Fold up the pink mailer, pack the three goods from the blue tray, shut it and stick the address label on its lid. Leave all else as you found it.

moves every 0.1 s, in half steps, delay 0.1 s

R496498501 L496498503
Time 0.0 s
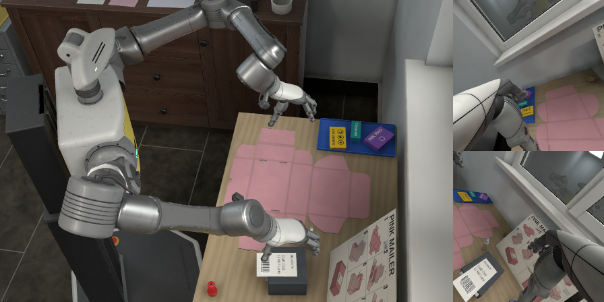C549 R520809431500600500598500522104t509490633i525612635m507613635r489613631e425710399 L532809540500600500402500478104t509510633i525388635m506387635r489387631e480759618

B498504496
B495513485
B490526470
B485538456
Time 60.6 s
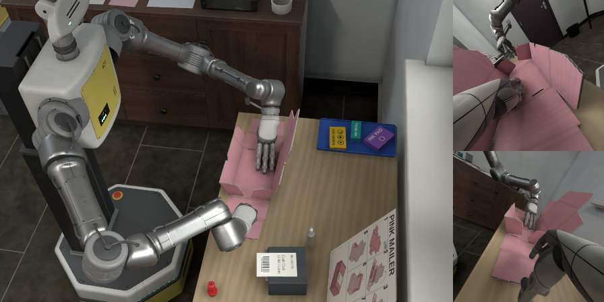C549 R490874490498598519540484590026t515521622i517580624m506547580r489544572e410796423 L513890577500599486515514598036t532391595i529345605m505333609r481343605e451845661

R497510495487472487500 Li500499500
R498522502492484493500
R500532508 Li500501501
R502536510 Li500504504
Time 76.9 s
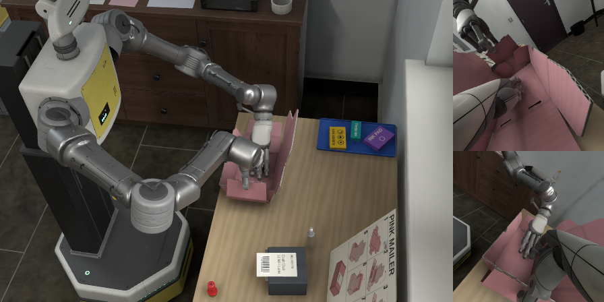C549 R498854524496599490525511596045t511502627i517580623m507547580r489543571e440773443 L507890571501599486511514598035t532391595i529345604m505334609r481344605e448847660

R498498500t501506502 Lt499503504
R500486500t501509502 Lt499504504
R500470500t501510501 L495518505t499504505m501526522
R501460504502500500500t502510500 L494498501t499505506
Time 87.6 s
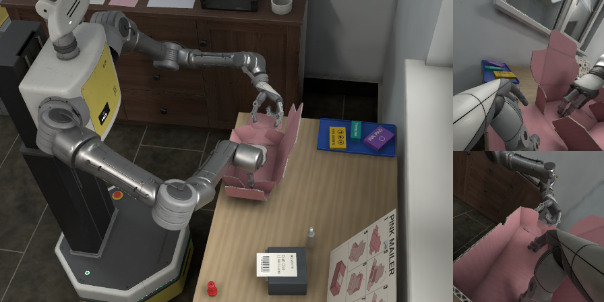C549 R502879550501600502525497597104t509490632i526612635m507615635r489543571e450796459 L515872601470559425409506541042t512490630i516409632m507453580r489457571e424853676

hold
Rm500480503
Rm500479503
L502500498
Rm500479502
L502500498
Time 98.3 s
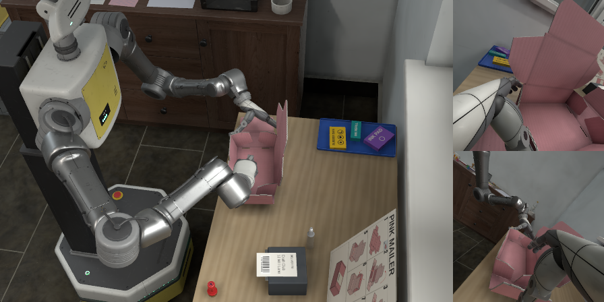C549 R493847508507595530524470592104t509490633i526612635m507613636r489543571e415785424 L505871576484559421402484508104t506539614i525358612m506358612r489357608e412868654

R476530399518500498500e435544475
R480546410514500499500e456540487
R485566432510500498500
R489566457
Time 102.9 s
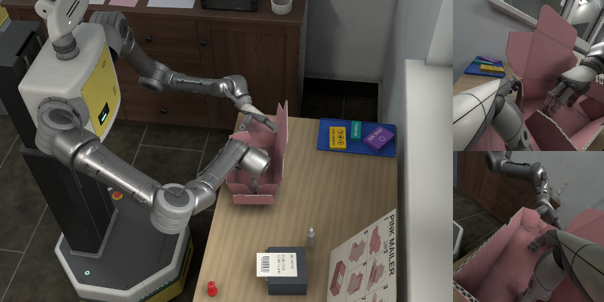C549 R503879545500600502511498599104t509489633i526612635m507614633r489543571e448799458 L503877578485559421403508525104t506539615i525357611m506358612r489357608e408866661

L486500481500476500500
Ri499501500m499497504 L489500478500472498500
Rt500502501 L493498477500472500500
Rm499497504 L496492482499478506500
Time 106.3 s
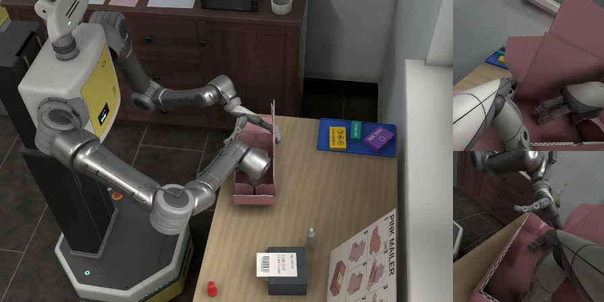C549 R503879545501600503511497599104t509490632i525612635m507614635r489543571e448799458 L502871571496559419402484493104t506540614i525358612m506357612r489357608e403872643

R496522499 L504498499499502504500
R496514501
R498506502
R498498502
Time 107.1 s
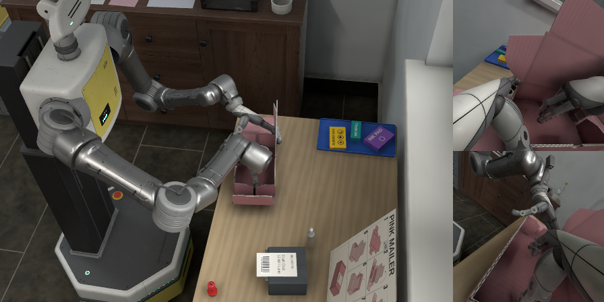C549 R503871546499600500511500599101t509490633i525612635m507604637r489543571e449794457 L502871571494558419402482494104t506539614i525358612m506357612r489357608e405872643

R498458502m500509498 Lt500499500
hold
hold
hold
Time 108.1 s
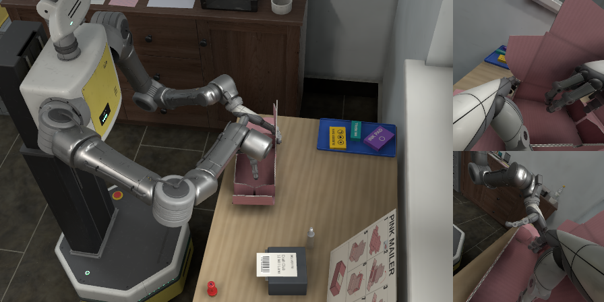C549 R504856546499600500512500599104t509490633i525612635m507613635r489543571e450785455 L502871571494558419402482494104t506539615i525358612m506357612r489357608e404872643

R497406476504502499500e486450474
R493434442510502500500e467472454
R491462414514500499500e447498434
R489486396518500498500e435518428 Lt500501499
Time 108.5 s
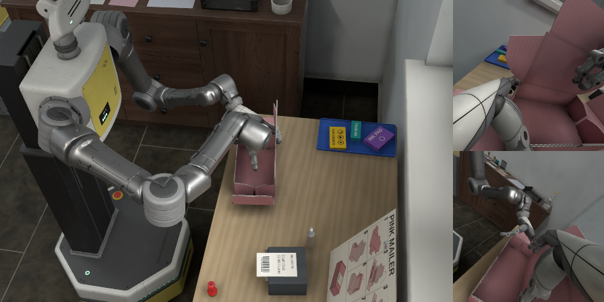C549 R503841536500600506513495599104t509490633i525612635m507613635r489543571e443778446 L502871571494558419402482494104t506539615i525358612m506357612r489357608e404872643

R488498390518500500500e434526435
R488502390518500500500e434526441
R489504394518500498500
R489504392518500498500 Li499500500
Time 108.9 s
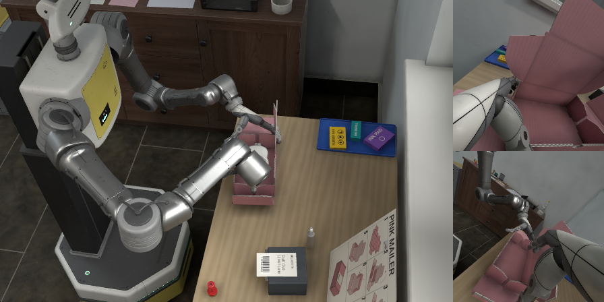C549 R501841514501598519512481597104t509490633i525612635m507613635r489543571e428783432 L502871571494558419402482494104t506539614i525358612m506357612r489357608e405872643

R489510394518500500500
R489522396520500500500e451536474
R490538400522500497500e459544482
R492550408520500498500e470552492
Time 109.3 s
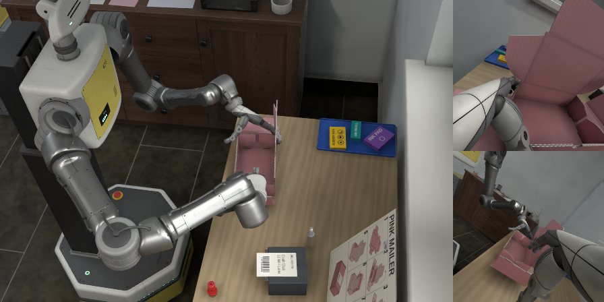C549 R499845492503594534512466593104t509490633i525612635m507613635r489543571e417790426 L502871571494558419402482494104t506539614i524357612m506357612r489357608e404872643

R492564424516500499500e484552501
R493582450510500500500e499554513
R495582477 Li500501500
R497548495
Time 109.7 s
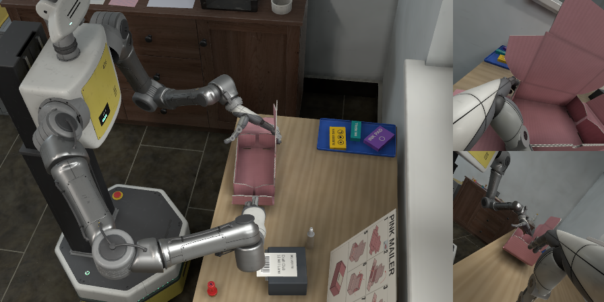C549 R498861481504591542512458590104t509490633i525612635m507613635r489543571e415801427 L502871571494558419402482494104t506539614i524358612m506357612r489357608e404872643

R498514500
Li501500501
hold
R500496508t501505501i500494501m500497500
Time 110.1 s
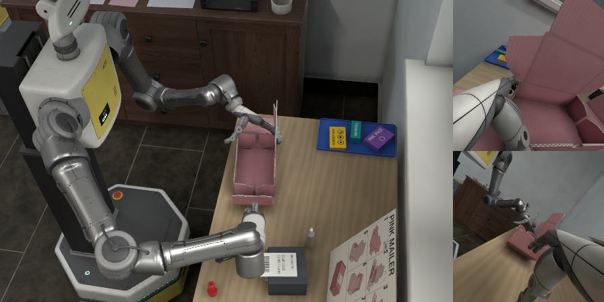C549 R498863480504591542512458590104t509490633i525612635m507613635r489543571e415802427 L502871571494558419402482494104t506539614i525357612m506357612r489357608e404872643

R498498521t501507501i500492501m500495500
R498496539m500495500
R501494559t501504500i500495500m500495500
R504488573t501503500i500496500m500495500e521496510
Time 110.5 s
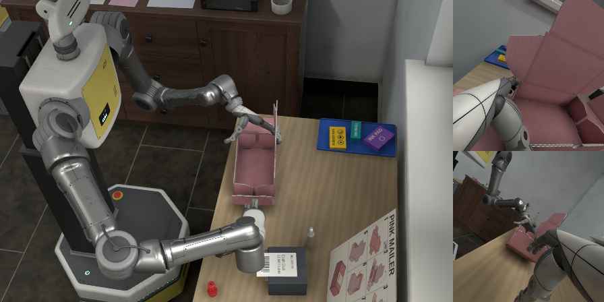C549 R498862488504591541512459590092t510497634i525604636m507607635r489543571e415802428 L502871571494558419402482494104t506539614i525357612m506357612r489357608e404872643

R505484579498500500500t501503500i500496500m500495500
R505478579496502501500t501503500i500496500m500495500
R505476581494500499500t501503500i500496500m500495500 Li499501500
R505476579492500500500t501503500i500496500m500495500
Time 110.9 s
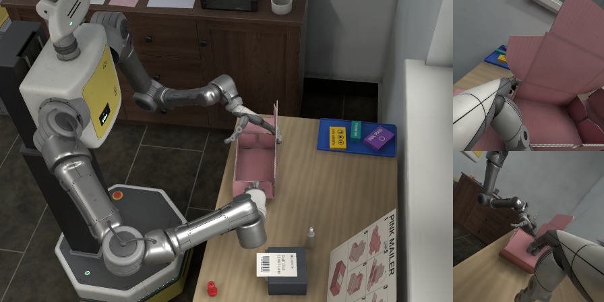C549 R500859504503592539512461591081t511502634i525598636m507600635r489543571e420800430 L502871571494558419402482494104t506539614i525357612m506357612r489357608e405872643

R504480575490500500500t501504500i500496500m500495500e537476519
R503484569490500500500i501496500m500495500e537472519
R503492561490500500500t501504500i501496500m500495500
R502500555492500500500t501504500i500496500m500495500
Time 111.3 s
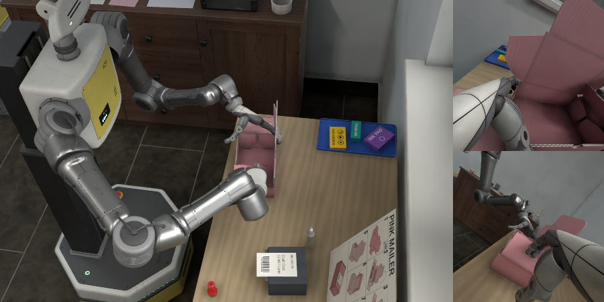C549 R501856517502595532512468594071t511506634i526592636m507594635r489543571e427795434 L502871571494558419402482494104t506539614i525358612m506357612r489357608e405872643

R502506549492500500500t501504500i500495500m500495500
R501510543492500502500t501504500i500495500m500495500
R500514537492500502500t501504500i500495500m500495500 Lt500500499
R498518529494500499500t501504500i500495500m500495500
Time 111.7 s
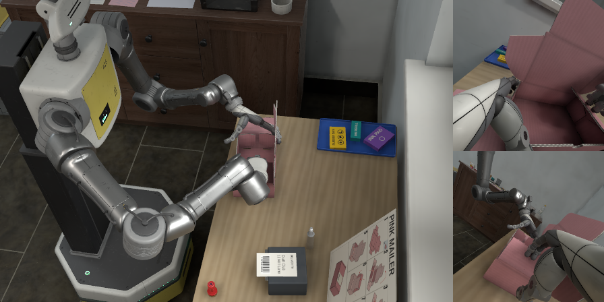C549 R501859526501596526513474596059t512511634i526585636m506587635r489543571e433794438 L502871571494558419402482494104t506539614i525358612m506357612r489357608e405872643

R499518523496500499500t501504500i500495500m500495500
R500520516496500499500t501505500i500495500m500496500e516502515
R501520512t501505500i500495500m500496501 Lt500501499
R500522508498500500500t501505500i500495500m500496501 Li500500501
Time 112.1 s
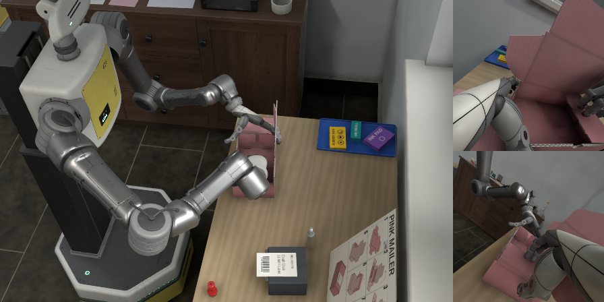C549 R502863530502597524513476596047t513516634i525579636m506580635r489543571e436794441 L502871571494558419402482494104t506539615i525358612m506357612r489357608e405872643

R498522502t501505500i500494500m500496501
R497522497t501504500i500494500m501500500
R497520495t500499500i500494500
R497518495t500507499i500496499m500496499
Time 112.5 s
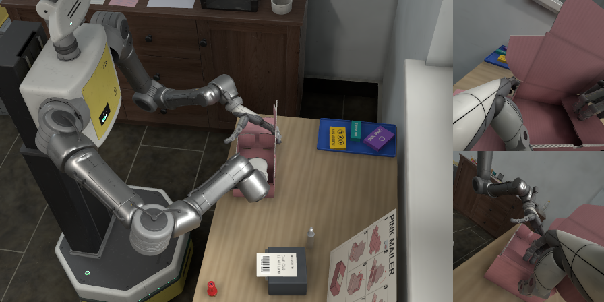C549 R501867529501597524513476596039t514520634i526573636m507578635r489543571e436797442 L502871571494558419402482494104t506539614i525357612m506357612r489357608e405872643

R499514494502500500500t500507499r500500498 Li500501500
R499514494504500499500t500508499i500498499m500494499
R499512494506500499500t500505500i499497500r500501498
R499510494t500503500i499496500m500497500
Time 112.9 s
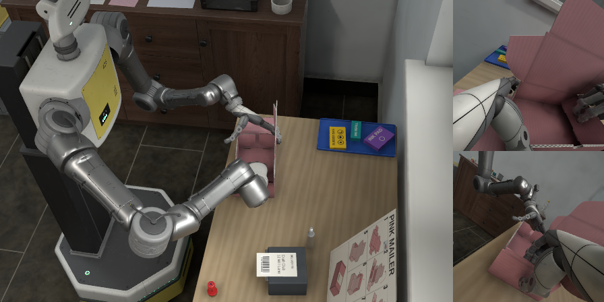C549 R501870528502597526513474596029t515526633i526570635m507572634r489544569e434801441 L502871571494558419402482494104t506539614i525358612m506357612r489357608e405872643

R497508495504500499500t499504500i499495499m500497500r500500499
R497506495506500499500t499505499i500494499m500497500r500500499
R498508492t499505499m500496499
R498508490504500501500t499506499i500493499m500496499
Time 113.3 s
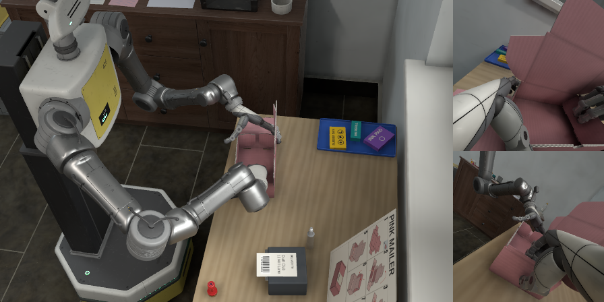C549 R501871527503596529512471595024t515529633i526569635m507570635r489545567e433803441 L502871571494558419402482494104t506539614i525358612m506357612r489357608e405872643

R498508490504502501500t499506499i499492498m499495499r500499500
R498508490506502501500t499507499i499491498m499495499r500499500
Rt499508498m500495498
Rt499510498i499491497m500494498r500499499
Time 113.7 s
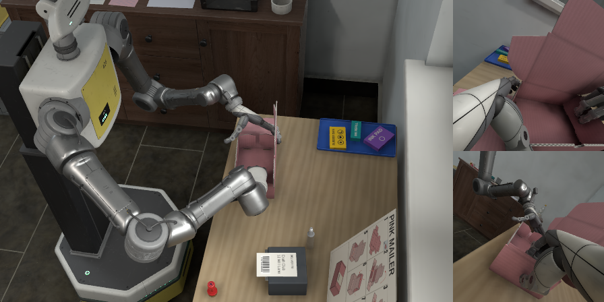C549 R501871526503595532512468594020t515531633i526567636m507568635r489545566e431805440 L502871571494558419402482494104t506539614i525358612m506357612r489357608e405872643

R499508494500500502500t499511498i498490497m500493498 Li500500499
Rt499512497i498489497r500500499
R497508497t499513497i498488497m500492498
Rt499514496i498488496m499492497 Li500500501
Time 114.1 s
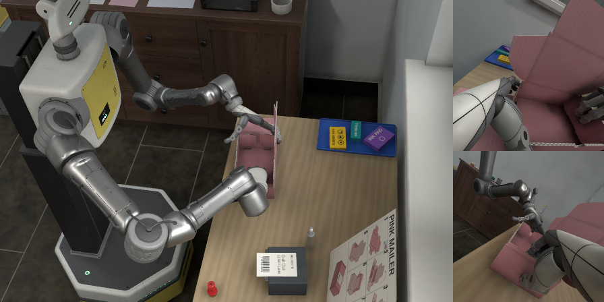C549 R501871526503595532512468594018t516532633i526566636m507567635r489546565e431805440 L502871571494558419402482494104t506539614i525358611m506357612r489357608e405872643

Rt499515496i498488496r500499499
Rt499516495i498488495m499492496
R497508497t499517495i498487495m500491496
R497514495502500502500t499518495r500500499
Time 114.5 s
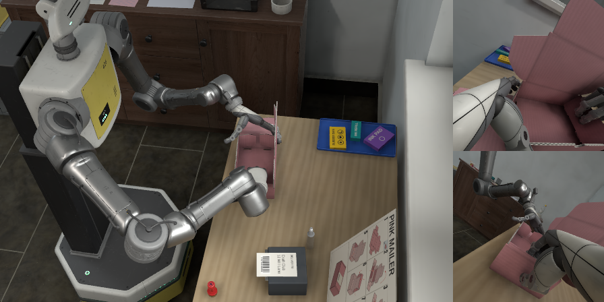C549 R501871526503595532512468594017t516532633i526565635m506566635r489545564e431805440 L502871571494558419402482494104t506539614i525357612m506357612r489357608e405872643

R497522495t499519494i498486495m500491496
R497528497500502502500t499520494m499490496e504510507
R498534498495502503500t502522493i498487496e510502510
R497540503489500505500t502522492i497487495m499490496r500499500e516502515
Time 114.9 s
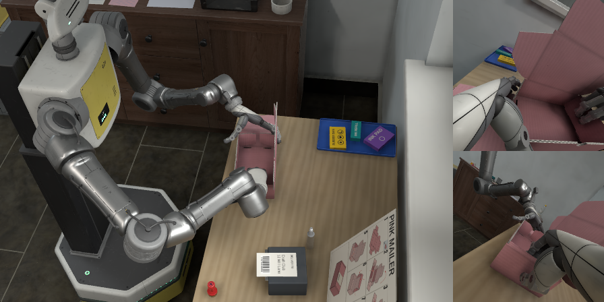C549 R502872525504595530512470595014t516533633i526563635m506564634r488547562e432803440 L502870571495558419402482494104t506539614i525357611m506357612r489357608e405872643

R497544505487500507500t502523492 Li499501501
R497548505489502506500t502523492m500491496r501498500 Li499502501
R497546505492502508500t502524492i498489496
R497536503500502508500t502525491i498489496m500492496 Lr499500500
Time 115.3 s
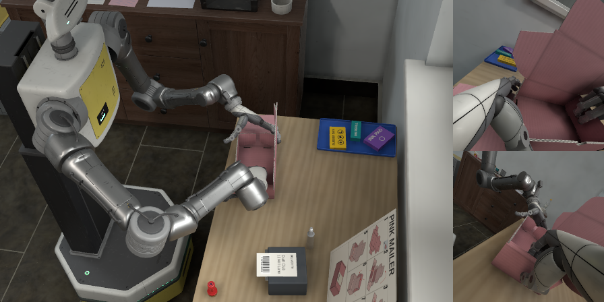C549 R502872525504598520512480597010t516535632i525560634m507561633r489547561e435799442 L502870571495558419402483494104t506539614i525357611m506357612r489357608e405872643

R496522501510500506500t502526490m499492496r500499501
R496512499515502505500t502527490i498489495
R496506499513502503500t503528489i498488495m499491496r500499500 Li499502501
R496504501511502504500t503529488i498487494m499491495 Lr499499500
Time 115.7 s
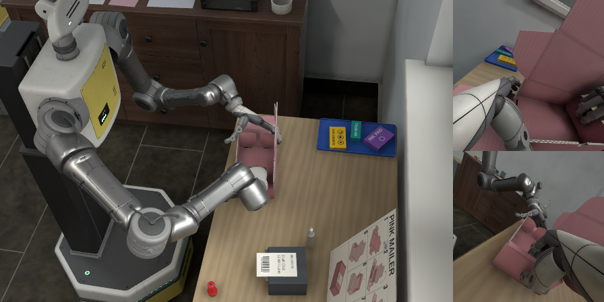C549 R502872525503597524511476596010t516535632i525560634m506561633r489548562e434801441 L502871571495558419402482494104t506539614i525358612m506357612r489357608e405872643

R496504501t503529488m499490495
R496504501507502503500t503529488r500499499 Li499501501
Rt503529488
Rt503529488m500490494
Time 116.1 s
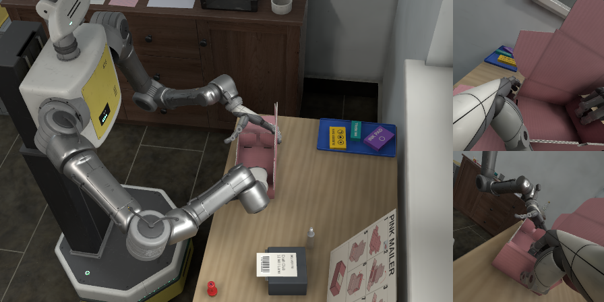C549 R502872525503596526511474596009t516535632i525560634m506561633r489548561e433802441 L502871571495558419402482494104t506539614i525358611m506357612r489357609e405872643

Rt503529488
Rt503529488
Rt503529488 Lr498499499
R497506503507502503500t503529488
R496504501518502500500t503529488
R497502497531502499500t503529488 Li500502502
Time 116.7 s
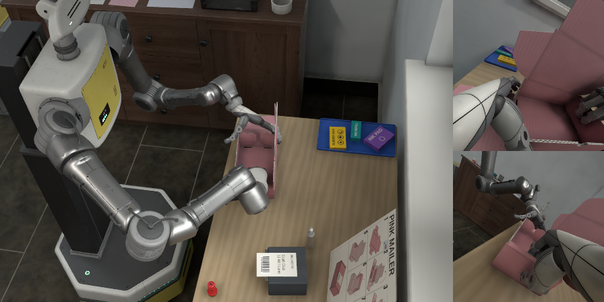C549 R501872525503595530512470595009t516535632i525560634m506561633r489548561e431804440 L502870571494558419402482494104t506539614i524357611m506357612r488356608e405872643

R497502497538502498500t503529488e468568503 Lr499500500
R497504497536502498500t503529488
R498502502513502501500t503529488
R497502507485500505500t503529488
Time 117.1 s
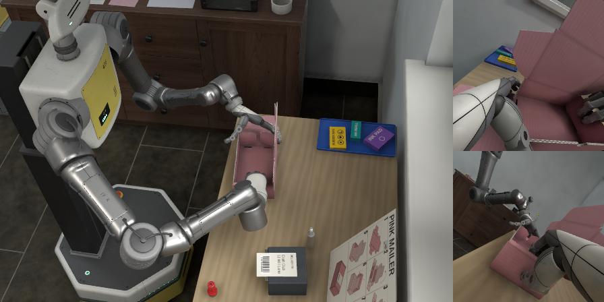C549 R501871525506588547511453588009t516535632i526560634m506561633r489548562e426813440 L502870571495558419402483494104t506539614i525357612m506357612r488357608e404872643

R498500511469500507500t503528488
R499502513465500508500t503528489 L498500500500500500500
R498500511465500508500t503531487i496483493m499486493e547432516
R498500509469500507500t503530488 Lr501500500
